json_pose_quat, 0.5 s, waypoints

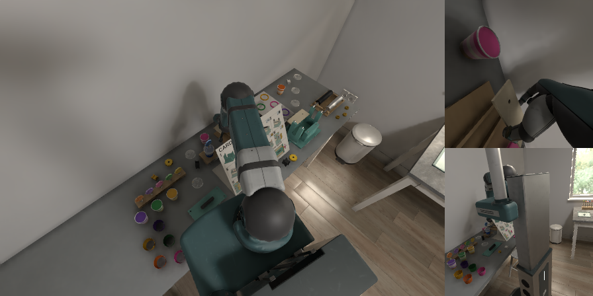R 670 -229 923, 17 -54 -82, 95 30 0, 34, tips 15 12 124, 14 78 125, 6 44 64. Base. Head -28 58. Camera 1 141 1873, 47 -25 -85, -47 -88 0
{"arm": {"position": [0.670, -0.229, 0.923], "rotation": [0.239, 0.564, 0.771, -0.175], "gripper": 0.034, "thumb": [0.015, 0.012, 0.124], "index": [0.014, 0.078, 0.125], "middle": [0.006, 0.044, 0.064]}, "base": [0.000, 0.000, 0.000], "head": [-0.489, 1.013]}

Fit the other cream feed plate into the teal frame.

{"arm": {"position": [0.670, -0.230, 0.981], "rotation": [0.238, 0.564, 0.771, -0.176], "gripper": 0.018, "thumb": [0.015, 0.029, 0.122], "index": [0.016, 0.061, 0.122], "middle": [0.006, 0.045, 0.063]}}
